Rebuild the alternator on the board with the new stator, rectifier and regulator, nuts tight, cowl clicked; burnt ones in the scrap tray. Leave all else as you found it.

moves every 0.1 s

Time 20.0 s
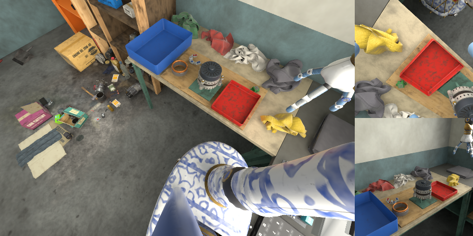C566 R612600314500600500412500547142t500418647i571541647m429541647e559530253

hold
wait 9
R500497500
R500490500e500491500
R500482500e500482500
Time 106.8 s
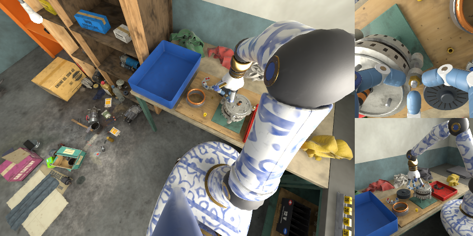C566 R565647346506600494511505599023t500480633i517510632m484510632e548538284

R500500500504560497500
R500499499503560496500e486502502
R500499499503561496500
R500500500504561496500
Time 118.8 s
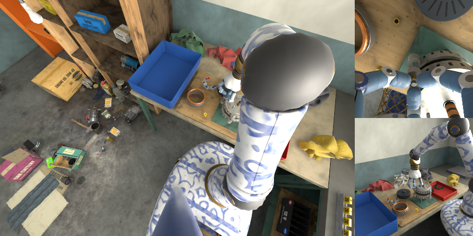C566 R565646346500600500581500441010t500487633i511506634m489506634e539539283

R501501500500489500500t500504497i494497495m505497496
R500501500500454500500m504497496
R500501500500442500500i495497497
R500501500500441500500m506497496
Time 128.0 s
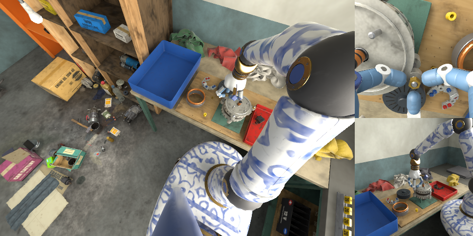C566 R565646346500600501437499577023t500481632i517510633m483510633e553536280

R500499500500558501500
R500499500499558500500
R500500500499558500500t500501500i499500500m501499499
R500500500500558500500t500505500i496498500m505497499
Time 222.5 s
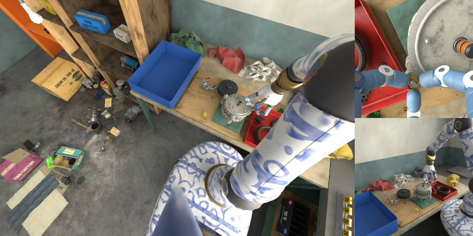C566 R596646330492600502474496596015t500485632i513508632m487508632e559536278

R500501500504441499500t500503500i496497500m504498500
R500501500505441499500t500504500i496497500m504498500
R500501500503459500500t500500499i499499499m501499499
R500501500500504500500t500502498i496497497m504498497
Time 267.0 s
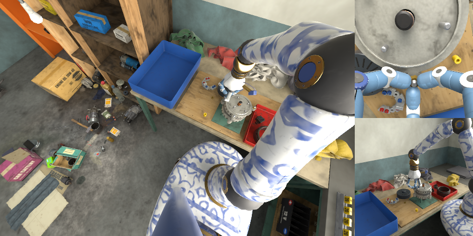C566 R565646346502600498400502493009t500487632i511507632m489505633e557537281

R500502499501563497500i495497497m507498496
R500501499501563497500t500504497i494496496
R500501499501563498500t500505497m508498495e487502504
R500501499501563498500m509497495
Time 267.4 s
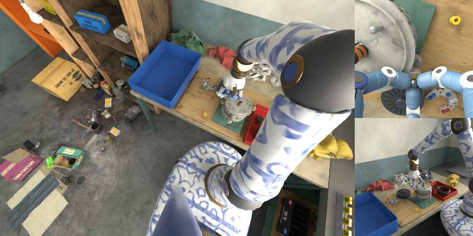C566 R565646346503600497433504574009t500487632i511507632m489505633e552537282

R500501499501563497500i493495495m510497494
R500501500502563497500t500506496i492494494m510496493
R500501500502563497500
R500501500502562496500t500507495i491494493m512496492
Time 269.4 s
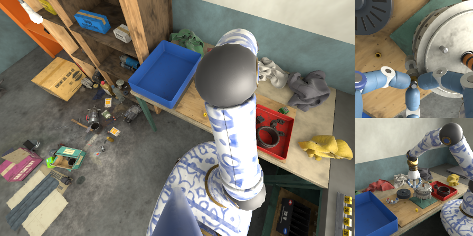C566 R565647346506600494488495401011t500486632i511508633m488505633e524546288

Rt500495500i505503500m494504500
Ri505502500m494505500
Rt500497501i504501500m497503500
R500500500500497500500
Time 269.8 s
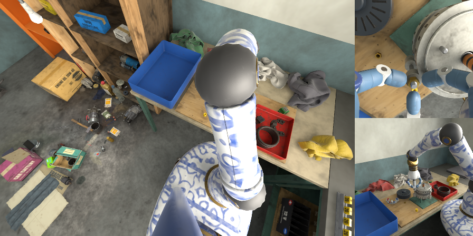C566 R565647346506600494489495401022t500481632i516510632m483510633e524547289

R500500500499478501500
R500499500497457503500
R500499500496445503500
R500500500496442503500
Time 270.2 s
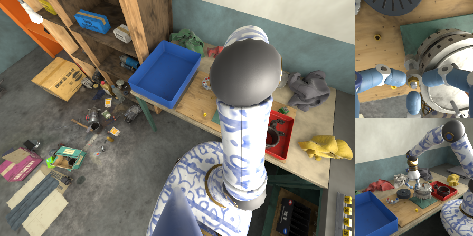C566 R565647346507600494549491413023t500481633i517510632m483510633e529544287

R500500500496442504500
R500499500496442504500
R500499500497442504500
R500499500497442504500
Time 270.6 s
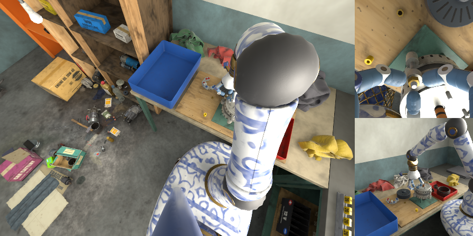C566 R565647346507600494598492480023t500481633i517510632m483510633e537541286

R500500500496442504500
R500500500496442504500
R500500500496442504500e510498499
R500500500496442504500
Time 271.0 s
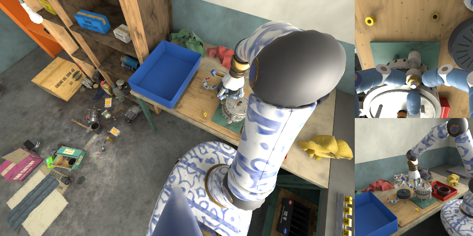C566 R565647346506600494579498561023t500481633i517510632m483510633e542539285

R500500500496442504500
R500500500496442504500t500503500i498499500m502499500
R500500500496442504500t500506500i496497500m505498500
R500500500496442504500m505498500
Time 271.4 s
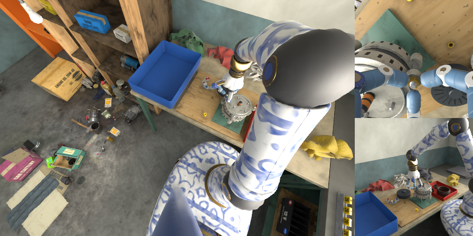C566 R565647346506600494506506600016t500485633i514509633m486508633e547539284

R500499500497442504500t500505500i496497500m505497500
R500499500497442504500t500504500i496497500m505497500
R500500500496442503500t500499500i496498500m505497500
R500502500496447503500i496498500m500500499e504500501
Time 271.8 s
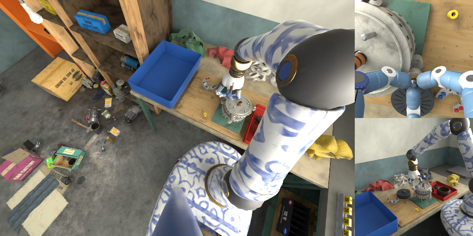C566 R565646346507600494429509570009t500487633i511506633m490506633e551538283

R500502500499485501500t500504497i495497496m505498496
R501502499502530498500m505498496
R501501500503555497500i497498497m505497497
R500501500503560496500i496497497
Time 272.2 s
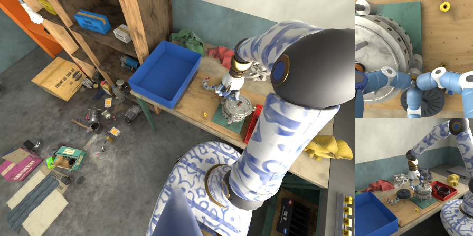C566 R565647346506600494463508593008t500487633i510507632m490506633e550538284

R500501500504561496500t500505498i495496497m506496496
R500501500504561496500t500506497i494496496m507495495
R501501500504560496500
R501501500504560496500i494495495m509495494
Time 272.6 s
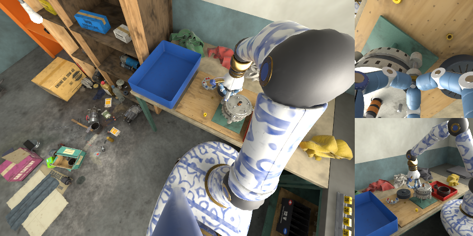C566 R565647346507600494547502588007t500488632i509507632m490506633e546539284

R500501500504561496500t500507496i493494494m509495493
R500501500504561496500m510494493e485503502
R500501500504560496500i492494494m511494492
R500501500504560496500t500508495i491493493m512493491
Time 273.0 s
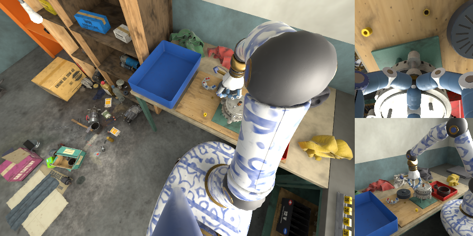C566 R565646346506600494598495521007t500488632i509507632m490506633e541540285

R500501500504561496500i490493492m512493490
R500501500504561496500t500509495i489492491m513492490
R500501500504561496500t500509494i489492490m514492489e481506503
R500501500504560496500
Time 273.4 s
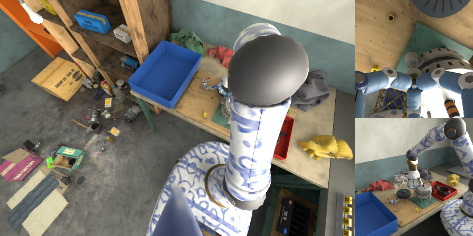C566 R565646346506600494578492438007t500489632i509507632m490506633e535541286

R500501500504560495500t500510494i487491489m515491488
R500501500504561495500t500510493i487491488m515491487
R500501500504561496500t500511493i486490487m516490486
R500501500504558496500t500509494i488492489m513492489
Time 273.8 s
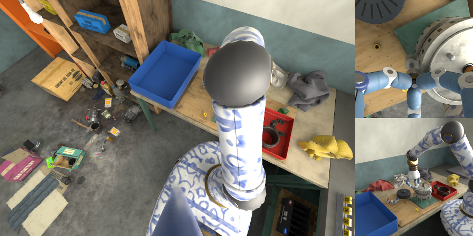C566 R565647346506600494502494400007t500488632i510507633m490506632e527545288

R500501500503538497500t500504498i495497497m505497497
R500501500501516498500t500499500i500501500m500500501
Ri500501500m498500500
Rt500498500i501502500m498501500
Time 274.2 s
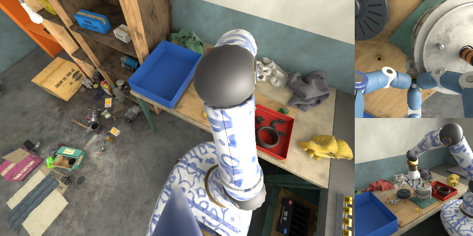C566 R565647346507600494479496402009t500488632i510507633m490507633e523547288

Rt500497500i502502500m497501500
Rt500494500i505503500m495503500
Ri506502500m495503500
Rt500496500m496502500
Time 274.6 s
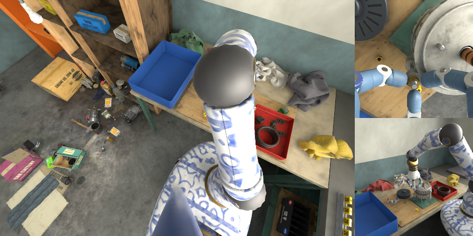C566 R565647346507600494479496402020t500482632i515510633m485509632e523547288

hold
hold
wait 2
R501499500499479502500
R501498500499457504500
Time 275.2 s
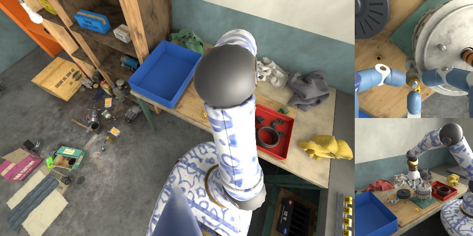C566 R565647346506600494490495401023t500480632i517510633m483510633e524546288

R501498500499448505500
R500499500499447504500t500503500i497498500m502498500
R500502499499447504500t500505500i495497500m504497500e517492496
R501503499500451504500t500505500
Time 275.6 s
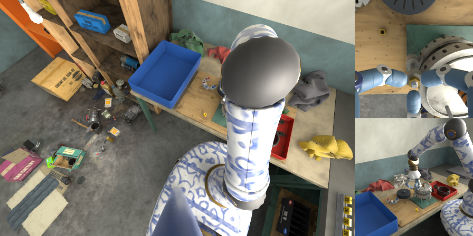C566 R565647346504600497562495422018t500483632i515509633m485508633e533542286

R501502500500469502500t500504500i495497500m505498500
R500500500500488501500t500504500i495497500m505498500
R499500500t500499500i495497500m505498500
Rt500500499i499499499m501499499
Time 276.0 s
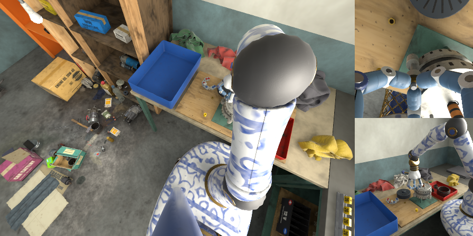C566 R565647346502600498582497442009t500487633i510506634m489507634e536541285

Rt500511492i485491486m514491487
R500501500500503500500t500521483i474485470m526485471
R500500500501514500500t500526476i469482458m531482459
R500500500501526499500
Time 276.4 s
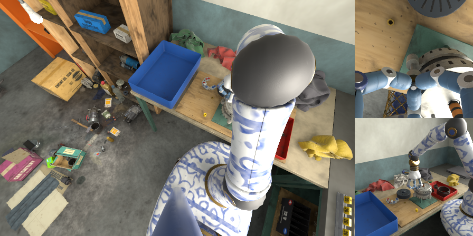C566 R565647346502600498577497436007t500488631i510506632m490506632e535541285

R500500500501534499500
R500500500501538499500i469482457
R500500500501541499500
R500500500501539499500
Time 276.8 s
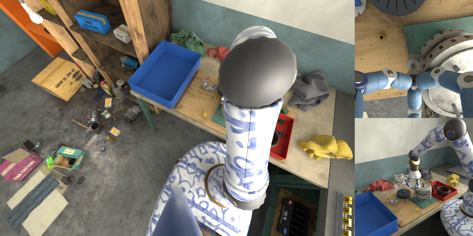C566 R565647346502600498533498406007t500488632i510506633m490507632e531542286

R500500500500525499500
R500500500500510499500t500520482i473484469m526484470
Rt500508495i488494492m511493492
R501501500500501500500t500500499i499500500m500499500
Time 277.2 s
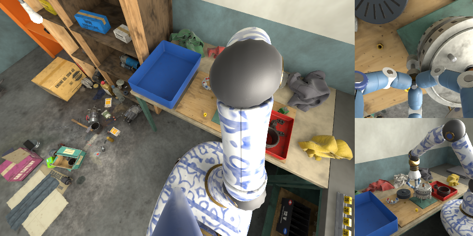C566 R565647346503600498512498401008t500488632i511505633m491507633e529543287

Rt500499500i500501500m499500500
Rt500498500i501502500m498501500
Rt500497500i502502500m497501500
Rt500494500i506504500m494503500
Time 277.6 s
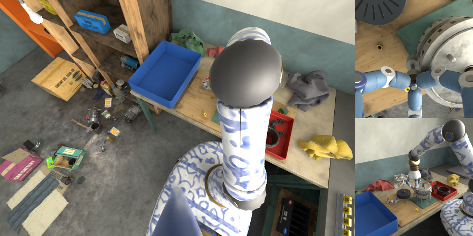C566 R565647346502600498511498401011t500486632i511506633m489508633e529544287

Rt500494500i508505500m493503500
R500500500t500496501i508505501m496501500
Ri507505501
hold
